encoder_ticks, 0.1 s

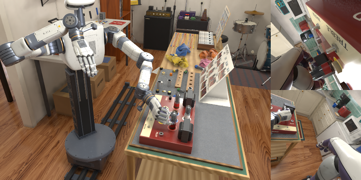R joints 107 45 -72 110 78 -98 62, 524 -166 337, 0 0 -100, 100 0 0, 96, tips 15 -12 123, 21 106 124, 4 106 125, -13 107 122, -28 104 102. L joints 72 13 -80 57 -3 -46 3, 840 111 114, 73 62 -29, -64 77 2, 22, tips 15 -21 124, 15 -73 126, 6 -43 74, -10 -40 66, -22 -39 59. Torso joints 702. Base. Camera 1423 -538 788, -70 50 -51, 58 82 2
3262,2563,1226,3305,2933,936,2755,96,15,-12,123,21,106,124,4,106,125,-13,107,122,-28,104,102,2864,2191,1137,2696,2009,1530,2079,22,15,-21,124,15,-73,126,6,-43,74,-10,-40,66,-22,-39,59,702,0,0,2048

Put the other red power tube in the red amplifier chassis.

3262,2563,1226,3305,2933,937,2755,96,15,-12,123,21,106,124,4,106,125,-13,107,122,-28,104,102,2894,2202,1149,2726,2058,1507,2033,22,15,-21,125,15,-72,126,6,-43,74,-10,-40,66,-21,-39,60,702,0,0,2048
